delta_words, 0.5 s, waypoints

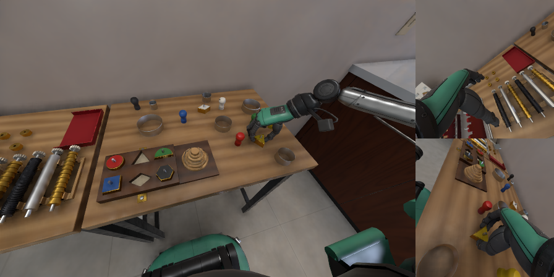R 208 375 319, 0 100 0, -98 0 19, 28, tips 15 24 124, 24 67 125, 6 67 125, -10 40 61, -21 39 56. L -543 170 108, 0 100 0, 26 0 -96, 96, tips 15 12 123, 21 -106 124, 4 -106 125, -13 -107 122, -28 -104 102. Base. Camera 398, 4 77 63, 100 -6 0

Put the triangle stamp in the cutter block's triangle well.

R left 14 up 53 near 3 cw 2 close 15t501512498i499494499m500494498r500501496l500501497 L right 0 B500500500
